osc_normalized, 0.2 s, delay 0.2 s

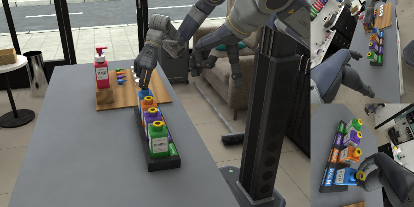R 459 11 162, 23 -12 -97, 48 88 0, 23, tips 15 27 124, 24 64 125, 7 66 125, -10 43 56, -22 42 51. L 381 447 351, 0 0 -100, -48 87 0, 96, tips 15 12 123, 23 -106 124, 6 -106 125, -10 -40 66, -21 -39 60. Base. Camera 683 1043 627, -22 -86 -46, -96 26 -3

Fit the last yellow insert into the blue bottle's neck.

[-0.005, 0.003, -0.012, 0.000, 0.000, 0.000, 0.84, 0.000, 0.000, 0.000, 0.000, 0.000, 0.000, 0.000, 0.000, 0.000, 0.000, 0.000, 0.000, 0.000, 0.000, 0.000, 0.000, 0.000, 0.000, 0.000, 0.000, 0.000, -1.00, 0.000, 0.000, 0.000, 0.000, 0.000, 0.000, 0.000, 0.000, 0.000, 0.000, 0.000, 0.000, 0.000, 0.000, 0.000, 0.000, 0.000, 0.000]
